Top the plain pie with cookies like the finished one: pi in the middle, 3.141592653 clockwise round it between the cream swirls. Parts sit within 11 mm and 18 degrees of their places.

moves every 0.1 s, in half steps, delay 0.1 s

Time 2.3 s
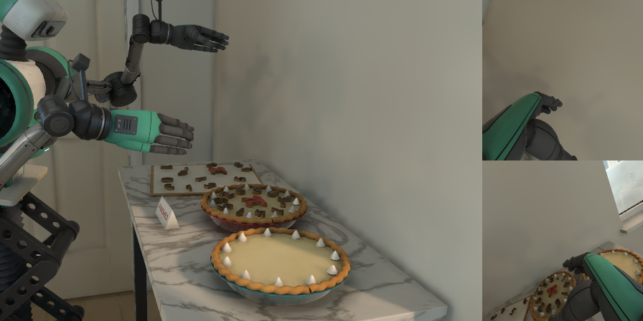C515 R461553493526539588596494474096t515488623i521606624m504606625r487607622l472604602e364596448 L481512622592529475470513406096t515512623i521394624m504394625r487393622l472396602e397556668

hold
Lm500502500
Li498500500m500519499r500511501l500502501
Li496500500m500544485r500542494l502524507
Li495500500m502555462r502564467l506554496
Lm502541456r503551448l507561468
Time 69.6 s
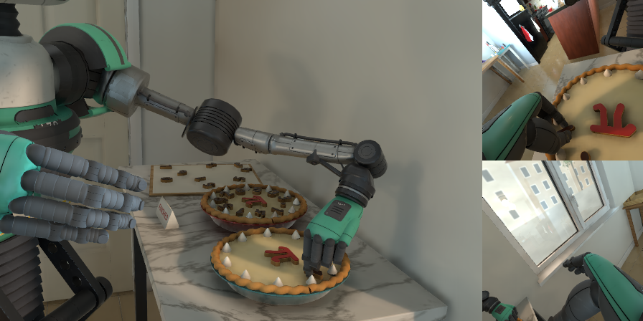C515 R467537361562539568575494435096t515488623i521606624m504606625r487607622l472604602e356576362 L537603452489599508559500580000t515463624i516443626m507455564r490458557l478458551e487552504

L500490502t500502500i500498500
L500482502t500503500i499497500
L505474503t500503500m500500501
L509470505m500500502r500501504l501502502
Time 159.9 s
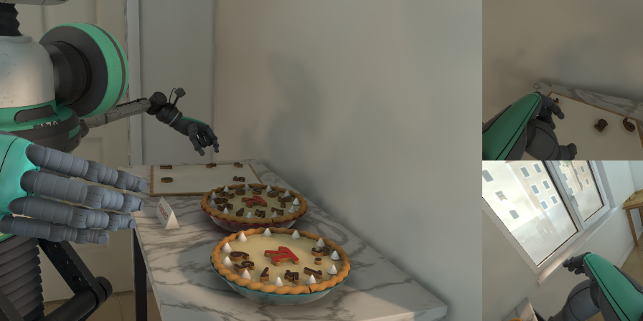C515 R467537361562539568575494435096t515488623i521606624m504606625r487607622l472604602e356576362 L477597633549577460437499422030t515484624i515422625m507456574r490460566l478461559e387566566

L490544563505468505500
L498526535503480504500
L502512514
hold
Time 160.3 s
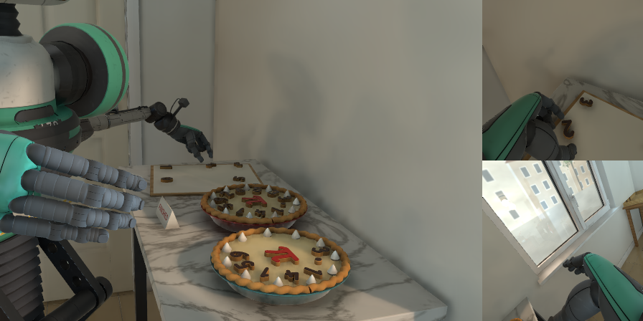C515 R467537361562539568575494435096t515488623i521606624m504606625r487607622l472604602e356576362 L474606647555580474458500409030t515484624i515422625m507456574r490460566l478461559e390566567

hold
hold
hold
hold
L502500500
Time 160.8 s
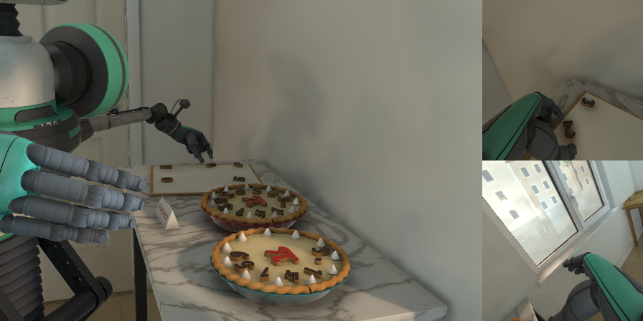C515 R467537361562539568575494435096t515488623i521606624m504606625r487607622l472604602e356576362 L474606648554580475459500409030t515484624i515422625m507456574r490460566l478461559e390566567

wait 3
L502500500
L506502499
L508504501
L511504502
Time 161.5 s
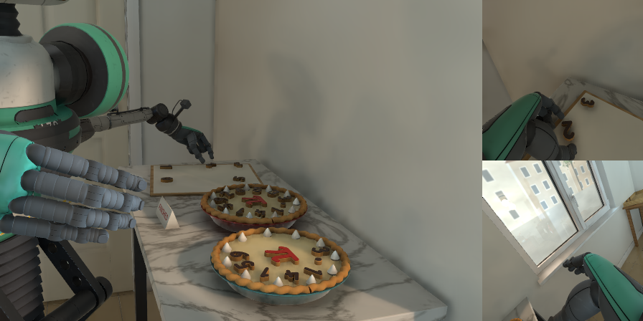C515 R467537361562539568575494435096t515488623i521606624m504606625r487607622l472604602e356576362 L475607648554580475459500409030t515484624i515422625m507456574r490460566l478461559e390566567

L511504504
L511504502500500498500
L509506503
L509508503
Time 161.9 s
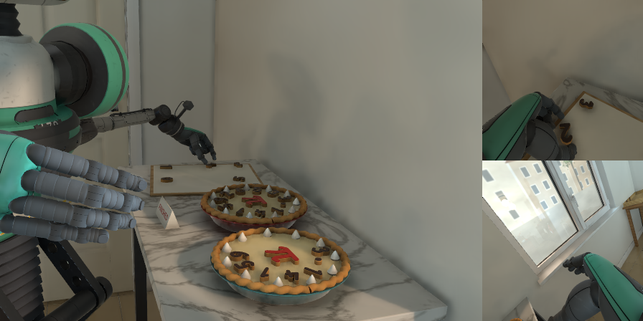C515 R467537361562539568575494435096t515488623i521606624m504606625r487607622l472604602e356576362 L477608648555580475459500409030t515484624i515422625m507456574r490460566l478461559e392567568

L507508503
L504510501
L502510500
L500508498
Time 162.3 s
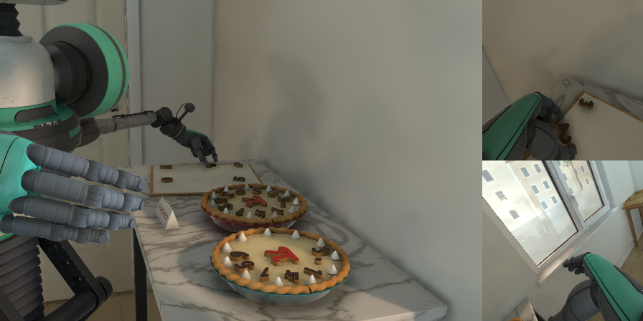C515 R467537361562539568575494435096t515488623i521606624m504606625r487607622l472604602e356576362 L478610649555580475459500409030t515484624i515422625m507456574r490460566l478461559e394567568

L500506500
L500504500
L500504500
L500504500
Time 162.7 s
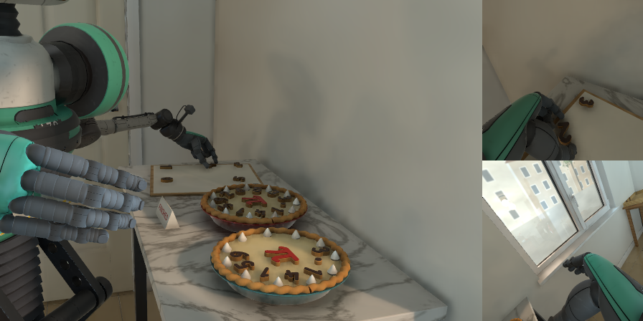C515 R467537361562539568575494435096t515488623i521606624m504606625r487607622l472604602e356576362 L478611649555580475459500409030t515484624i515422625m507456574r490460566l478461559e394568568

L500506500
L500506500
L500500500
hold
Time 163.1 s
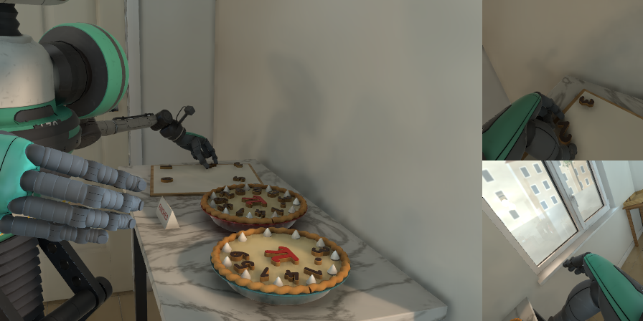C515 R467537361562539568575494435096t515488623i521606624m504606625r487607622l472604602e356576362 L478611649555579475459500409030t516484624i515422625m507456574r490460566l478461559e394568568

Lt499500500
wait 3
Lt500498500i500501500
Lt500495500i500505500
hold
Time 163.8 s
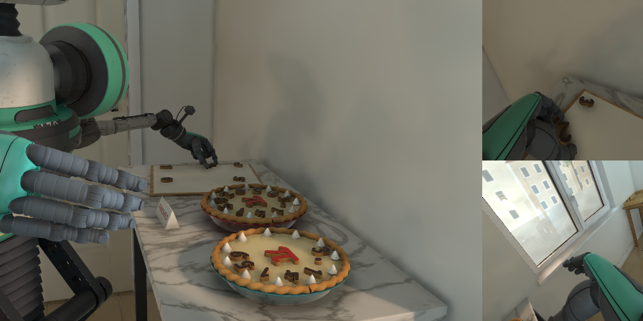C515 R467537361562539568575494435096t515488623i521606624m504606625r487607622l472604602e356576362 L478611649555580475459500409030t515484624i515422625m507456574r490460566l478461559e394568568

Lt500495500i500505500
Lt499496500i499505500
Lt499496500
Lt500496500i500505500
L500500500500502500500t500497499i500503499
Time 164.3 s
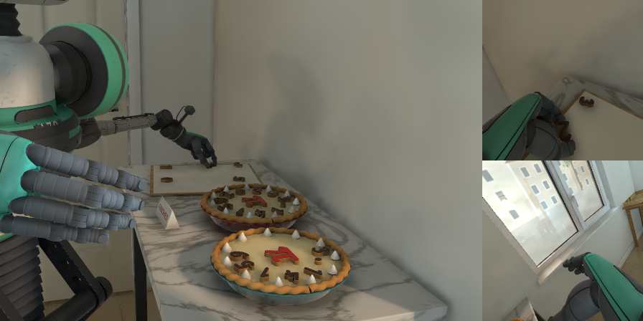C515 R467537361562539568575494435096t515488623i521606624m504606625r487607622l472604602e356576362 L478611649555580475459500409021t515478625i515428626m507456574r490460566l478461559e394568568

Lt500493498i501507498m500500498r500500498l501500498
L500500500500500500500t500495499i501506499m500500497r500500497
Lt500497500i501504500m500500497l501500497
Lm500500497r500500497
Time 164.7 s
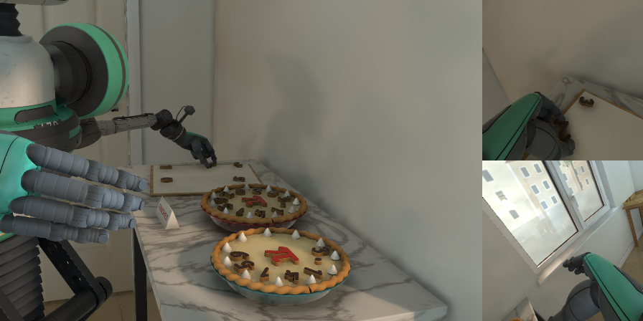C515 R467537361562539568575494435096t515488623i521606624m504606625r487607622l472604602e356576362 L478611649555580475458500409020t515477624i515429625m507456572r490460564l479461557e394568568

Lm500500497l500499498
Lt500496499r500499498
hold
hold
L501480496
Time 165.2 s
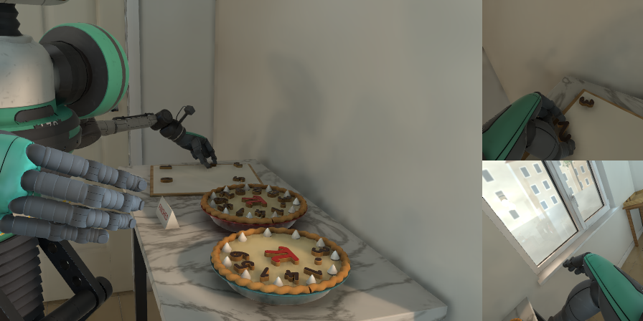C515 R467537361562539568575494435096t515488623i521606624m504606625r487607622l472604602e356576362 L478611649555580475458500409020t515478624i516429626m507456568r490459561l479460555e394568568

L502456489500502498500
L505426469499508494500
L511414443497516492500
L522420415494524491500
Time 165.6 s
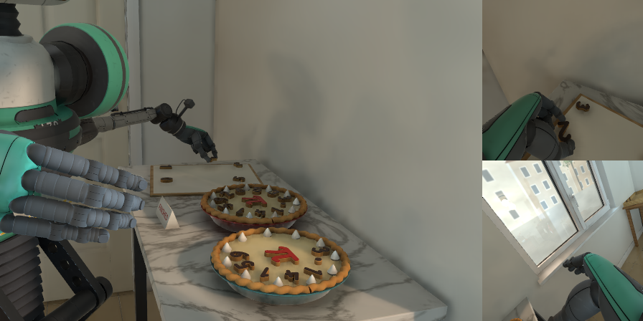C515 R467537361562539568575494435096t515488623i521606624m504606625r487607622l472604602e356576362 L479604646556579474456501410020t515478624i516429626m507456568r490459561l479460555e391566567

L535438395492530489500
L545462383490534490500t501494499i500506498m500500499
L550478378490536490500t501493499i500507498r499499499l500500499
L552492375490538490500t501492499i500508499m500499498r499499498l500499498e499518484
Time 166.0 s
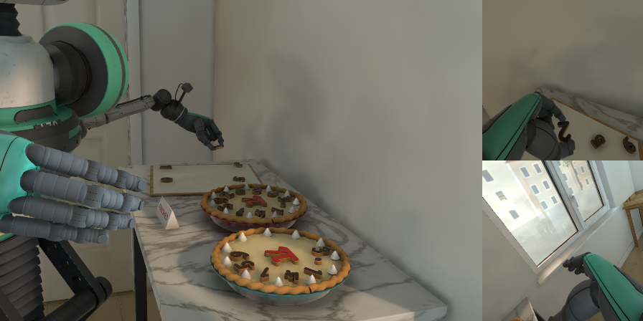C515 R467537361562539568575494434096t515488623i521606624m504606625r487607622l472604602e356576362 L484590626555574460441500419020t515478624i515430626m507456568r490459561l479460555e386567564

L553496373490538491500t501491499i501508499m500499498r500499497e504516489
L551500374491538493500m500500497l500499498e509516490
L551502372493538493500m500500498r500499498e513518492
L547502370493538495500m500500498
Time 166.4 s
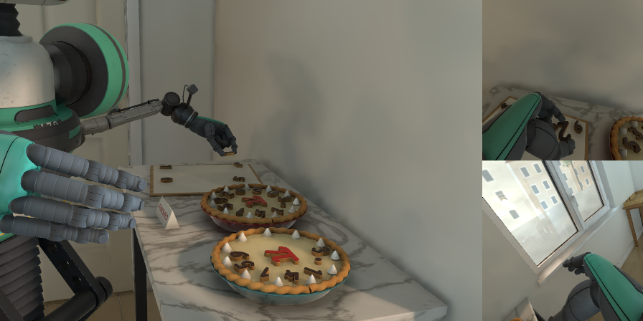C515 R467537361562539568575494434096t515488623i521606624m504606625r487607622l472604602e356576362 L494589600546568443423500437019t516477625i515430626m507456566r490458558l478459553e386570561

L541502369495536497500
L534500368496536499500
L528502367498536498500
L524500366500534500500
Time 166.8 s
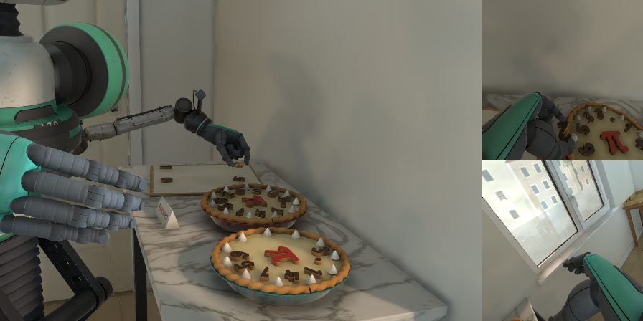C515 R467537361562539568575494434096t515488623i521606624m504606625r487607622l472604602e356576362 L501589574532566432409500458019t516477625i515430626m507456564r490457557l478458552e388573560

L519500365502532500500e514500508
L515500363504532501500
L511500364504532501500
L507498363506532501500
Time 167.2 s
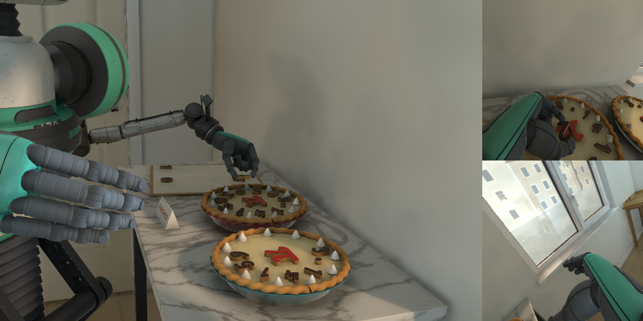C515 R467537361562539568575494434096t515488623i521606624m504606625r487607622l472604602e356576362 L504590546515567427402500480019t516477625i515430626m507456564r490457557l478458552e391574561

L505500363508532501500
L503502364508530501500
L503502364508530499500
L503504362508530499500e571496526
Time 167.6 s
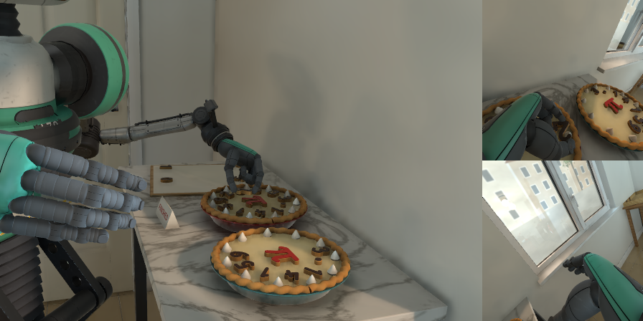C515 R467537361562539568575494434096t515488623i521606624m504606625r487607622l472604602e356576362 L505590518499571429400500502019t516477625i515430626m507456564r490457557l478458552e398574565

L503508362510530498500
L506520369512530498500
L508530383511526496500
L509534413511520496500
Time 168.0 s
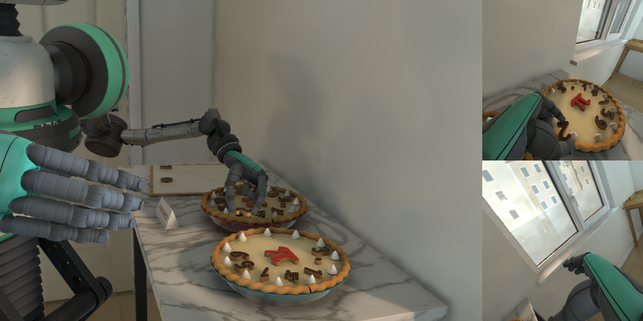C515 R467537361562539568575494434096t515488623i521606624m504606625r487607622l472604602e356576362 L504592491485576436403500523019t516477625i515430626m507456564r490457557l478458552e415573569

L506532442510512496500
L505520473506506497500
L503508491
Lt500494498i501507498
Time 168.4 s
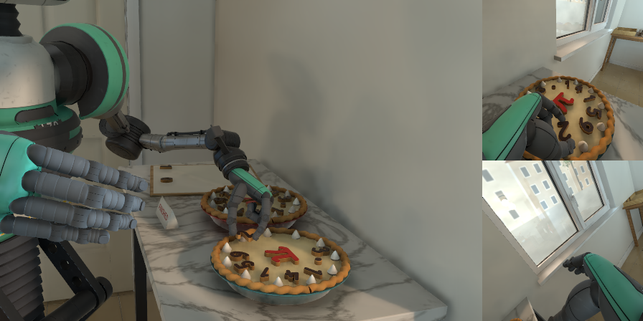C515 R467537361562539568575494434096t515488623i521606624m504606625r487607622l472604602e356576362 L505599478480580444406500533019t516477625i515430626m507456564r490457557l478458552e427574568

Lt500496499i500505499m500500501
Lm500500502r500501502l501501501
L500502500500502500500m500500503l501501502
L500506498498504500500i501505499r500501502
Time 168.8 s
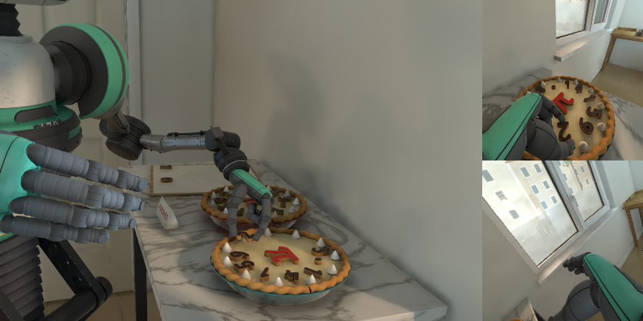C515 R467537361562539568575494435096t515488623i521606624m504606625r487607622l472604602e356576362 L505599478480580444406500533020t516478624i514430625m507456565r490458558l479459553e427574568

L500508498498506500500
L500510500
L500510500m500501501r500500501l500500501
L498510500
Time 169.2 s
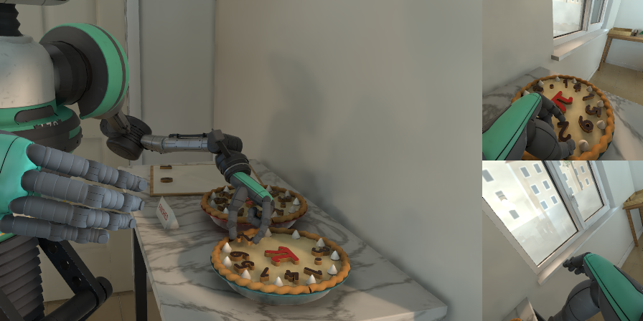C515 R467537361562539568575494435096t515488623i521606624m504606625r487607622l472604602e356576362 L505601478478580444407500536020t515478624i515430625m507456567r490458560l479459554e427574568

L498508500
L500506500
L500504500
L500504500
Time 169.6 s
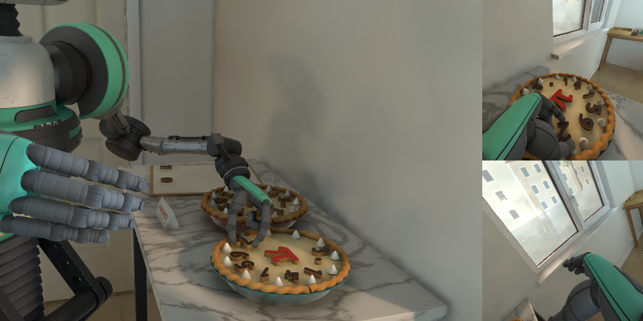C515 R467537361562539568575494435096t515488623i521606624m504606625r487607622l472604602e356576362 L505602478478580443407500536020t515478624i515430625m507457568r490458560l478459555e427575568

L500504500
L500504500
L500504500
L500504500
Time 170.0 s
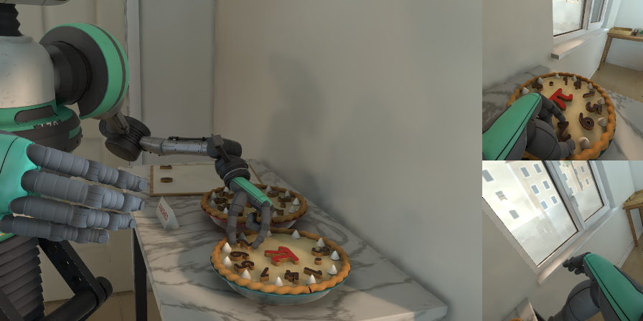C515 R467537361562539568575494435096t515488623i521606624m504606625r487607622l472604602e356576362 L505603478478580443407500536020t515478624i515430625m507457568r490458560l478459555e427575567

hold
L500500500
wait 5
L500498500500500502500t500496500i500503500
Lt500499500i500501500
Lt500501500i500499500
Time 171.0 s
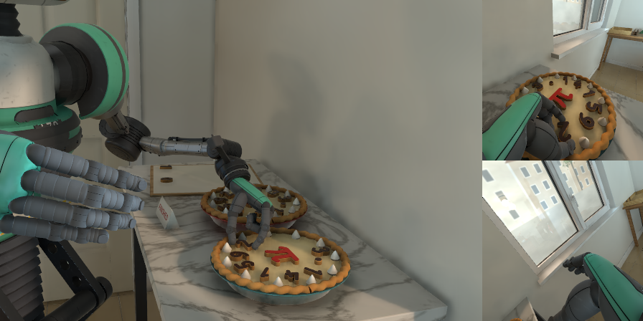C515 R467537361562539568575494435096t515488623i521606624m504606625r487607622l472604602e356576362 L505603478478580444407500536020t516478624i515430625m507457568r490458560l478459555e427575567

L500498500t500502500i500499500
L500490500t500502500i500498500
L500482502t500503500i500497500
L498474511t500503500i500496500m500500501r500500501l500500501
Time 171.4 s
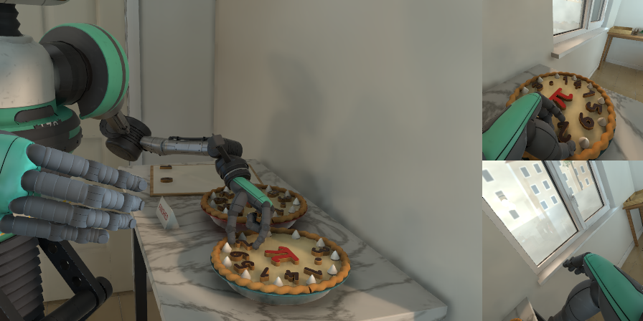C515 R467537361562539568575494435096t515488623i521606624m504606625r487607622l472604602e356576362 L505603478478580444407500536022t515480625i515428626m507457568r490458560l478459555e427575567

L495470519m500500504r500501503l500500502
L494474523i500498500m500500505r500502503
L494480521m499500505r500501503l500500502
L496490513r500500502
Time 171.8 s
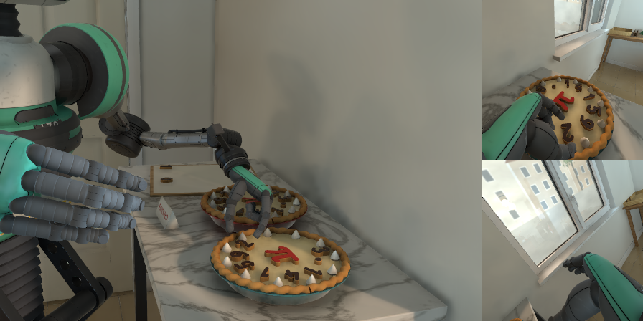C515 R467537361562539568575494435096t515488623i521606624m504606625r487607622l472604602e356576362 L504597481478580444407500536027t515482625i515424626m507457571r490460563l478460556e426573569

Lr500500502l500500501
hold
Lr500500501l500501501
Ll501501502
L500488502498500500500t500499500i500502500
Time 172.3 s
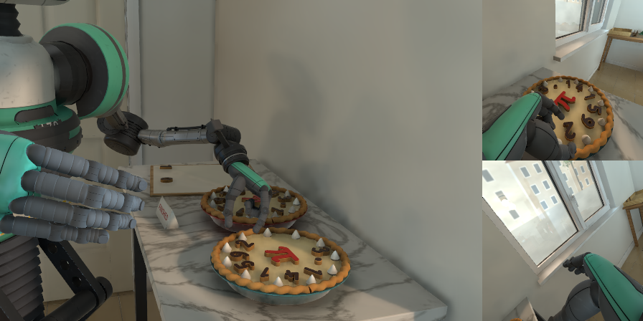C515 R467537361562539568575494435096t515488623i521606624m504606625r487607622l472604602e356576362 L504596483478580444407500536027t515483625i515424626m506457574r490460566l478460558e425572570

L500468502494500501500t500494499i501505499r500500499l501500500
L507462529490504504500t500497500i500503500r500500501l500501500
L519472574490510504500i500502500r499500500
L530488617492516503500t500495499i500505499m500500499r500500499l500500499
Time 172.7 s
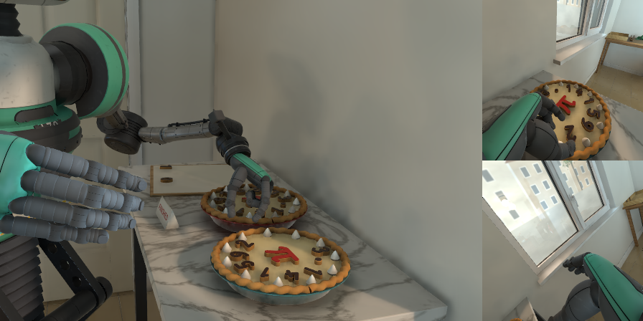C515 R467537361562539568575494435096t515488623i521606624m504606625r487607622l472604602e356576362 L505591486476577441407500538022t515479624i515427625m506457574r490460566l479461559e425571571

L533496636496520503500t500499500i500501500m500500501r500499500l501500500
L533498643500522500500t500495499i500505499m500500499r500500499l500500499
L530498641504522497500t499502501i499499501m500500501r500500501l500500501
L524498642507522495500t500497500i500502500m500499500r500501500
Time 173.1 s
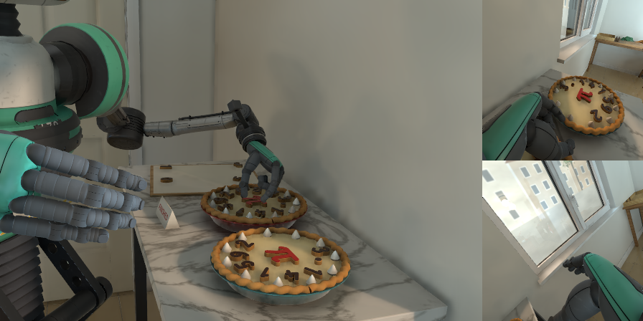C515 R467537361562539568575494435096t515488623i521606624m504606625r487607622l472604602e356576362 L511590513468575443413500550018t515476624i516430625m506457573r490460565l479461559e425569572

L516500643511522494500t500502500i500498500m500499501r500500501
L509498645517524491500
L500498644522524486500m500500501
L494500643525524481500
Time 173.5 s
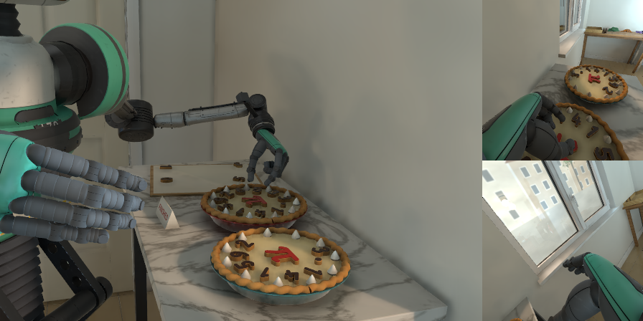C515 R467537361562539568575494435096t515488623i521606624m504606625r487607622l472604602e356576362 L514589542465582454422501562020t515477624i516428625m506456574r490460566l479461560e430564575

L486504642527524477500
L484510641528524475500e503468516
L483522639528522475500
L488542630526522475500
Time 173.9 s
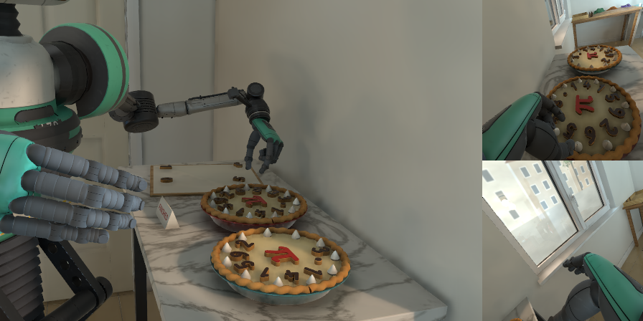C515 R467537361562539568575494435096t515488623i521606624m504606625r487607622l472604602e356576362 L512591571474593474432502574021t515478624i516428625m506456574r490460566l479461560e432558578

L494564617523520478500
L498570594519516481500
L499560567514510487500
L500540538509506492500
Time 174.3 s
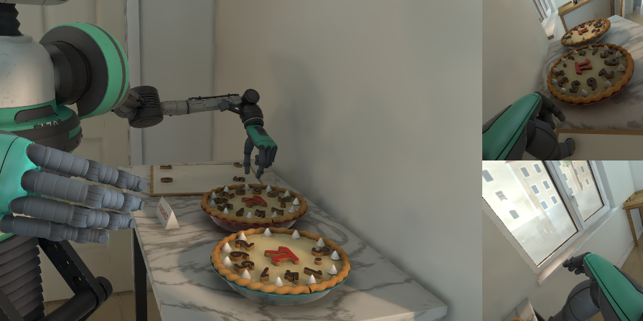C515 R467537361562539568575494434096t515488623i521606624m504606625r487607622l472604602e356576362 L512602593487598489442501581021t515478624i515428625m506456574r490460566l479461560e435555579

L501518518506504497500
hold
hold
hold
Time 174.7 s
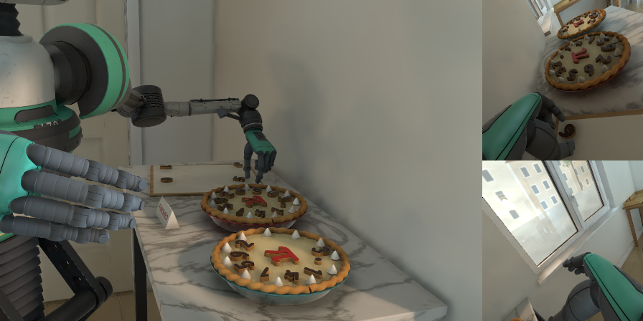C515 R467537361562539568575494435096t515488623i521606624m504606625r487607622l472604602e356576362 L512606597488599492443500582021t515478624i516428625m506456574r490460566l479461560e437555578

L500502498
L501504496500502500500
L503508495
L505508495500502500500
L503508495500502500500
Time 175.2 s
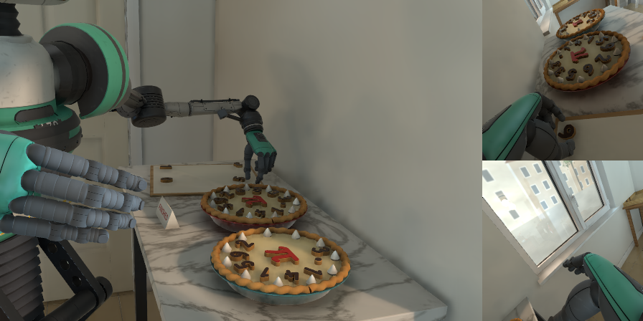C515 R467537361562539568575494435096t515488623i521606624m504606625r487607622l472604602e356576362 L512607596488599492444500583021t515478624i516428625m506456574r490460566l479461560e438555578

L503508495
L502510498500502500500
L500512500
L500510500
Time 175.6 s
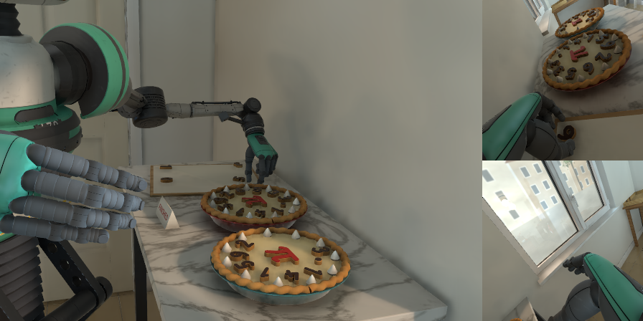C515 R467537361562539568575494435096t515488623i521606624m504606625r487607622l472604602e356576362 L513609596488599492445500584021t515478624i516428625m506456574r490460566l479461560e439555578

L500506500
L500504500
L500506500
L500506500
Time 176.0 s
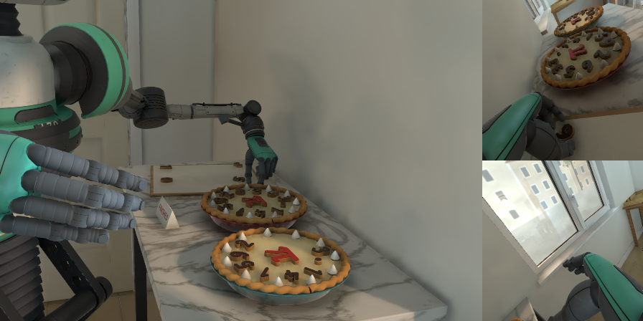C515 R467537361562539568575494435096t515488623i521606624m504606625r487607622l472604602e356576362 L513610596488599493445500584021t515478624i516428625m506456574r490460566l479461560e439556577

L500506500
L500500500i500499500
Lt500495500i500504500m500500499r500500499l500500499
Lt500492499i500506499m500500497r500500497l501500497
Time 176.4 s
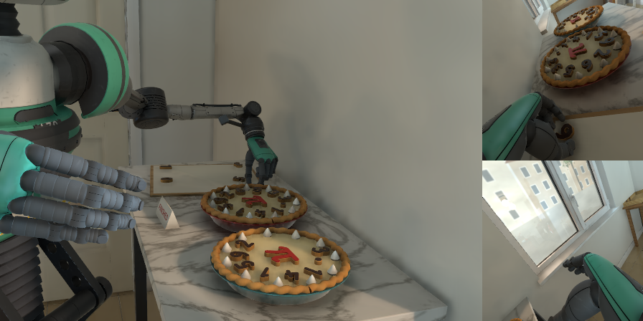C515 R467537361562539568575494435096t515488623i521606624m504606625r487607622l472604602e356576362 L513611596488599493445500584021t515478624i516428625m506456574r490460566l479461560e439556577

hold
Li500506499m500500497r500500497
Lm500500497r500500497l501500497
Lt500500501i500500501m500500497
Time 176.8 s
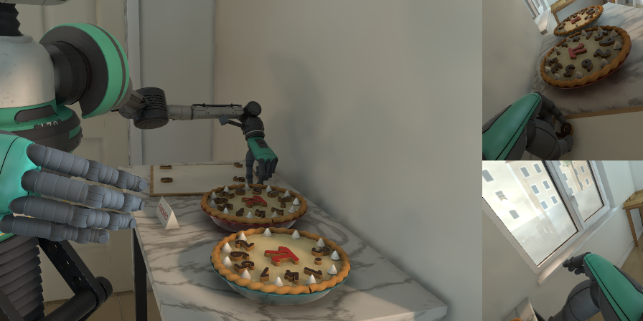C515 R467537361562539568575494435096t515488623i521606624m504606625r487607622l472604602e356576362 L513611596488599493445500584011t515471623i516434624m506457571r490460563l479461557e439556577

Lt500497500i500502500m500500497r500500497
Lt500496499m500500497r500499497l500499498
Lt500493499i500506499m500500497
Lm500500497r500499498l500499498
